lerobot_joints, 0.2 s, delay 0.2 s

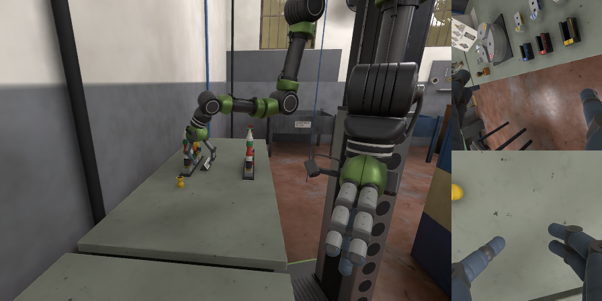R joints -14 5 93 -18 -73 -144, 518 -137 153, -16 5 -99, -92 36 16, 51, tips 0 -35 145, 12 34 147, -12 34 147. L joints 43 -6 117 0 -105 0, 405 523 242, 52 49 -70, -51 -47 -72, 126, tips 0 75 145, 12 -74 147, -12 -74 147. Torso joints 800. Base. Camera 609 726 462, -20 -93 -29, -98 21 0
{"right_j1.pos": -13.5, "right_j2.pos": 5.5, "right_j3.pos": 93.0, "right_j4.pos": -18.0, "right_j5.pos": -73.4, "right_j6.pos": -144.2, "right_grip.pos": 41, "right_thumb_x.pos": 0.0, "right_thumb_y.pos": -34.7, "right_thumb_z.pos": 145.3, "right_index_x.pos": 11.5, "right_index_y.pos": 33.6, "right_index_z.pos": 146.9, "right_middle_x.pos": -11.5, "right_middle_y.pos": 33.9, "right_middle_z.pos": 146.9, "left_j1.pos": 42.9, "left_j2.pos": -6.0, "left_j3.pos": 116.5, "left_j4.pos": -0.3, "left_j5.pos": -104.7, "left_j6.pos": -0.2, "left_grip.pos": 100, "left_thumb_x.pos": 0.0, "left_thumb_y.pos": 75.2, "left_thumb_z.pos": 145.4, "left_index_x.pos": 11.5, "left_index_y.pos": -74.1, "left_index_z.pos": 146.5, "left_middle_x.pos": -11.5, "left_middle_y.pos": -74.1, "left_middle_z.pos": 146.5, "t1.pos": 800.0, "forward.pos": 0.0, "left.pos": 0.0, "turn_left.pos": 0.0}

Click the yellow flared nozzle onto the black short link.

{"right_j1.pos": -1.7, "right_j2.pos": 16.1, "right_j3.pos": 70.9, "right_j4.pos": -15.9, "right_j5.pos": -59.2, "right_j6.pos": -148.8, "right_grip.pos": 41, "right_thumb_x.pos": 0.0, "right_thumb_y.pos": -34.3, "right_thumb_z.pos": 145.4, "right_index_x.pos": 11.5, "right_index_y.pos": 34.5, "right_index_z.pos": 147.2, "right_middle_x.pos": -11.5, "right_middle_y.pos": 34.4, "right_middle_z.pos": 147.0, "left_j1.pos": 42.9, "left_j2.pos": -6.1, "left_j3.pos": 116.6, "left_j4.pos": -0.3, "left_j5.pos": -104.7, "left_j6.pos": -0.2, "left_grip.pos": 100, "left_thumb_x.pos": 0.0, "left_thumb_y.pos": 75.2, "left_thumb_z.pos": 145.4, "left_index_x.pos": 11.5, "left_index_y.pos": -74.1, "left_index_z.pos": 146.5, "left_middle_x.pos": -11.5, "left_middle_y.pos": -74.1, "left_middle_z.pos": 146.5, "t1.pos": 800.0, "forward.pos": 0.0, "left.pos": 0.0, "turn_left.pos": 0.0}
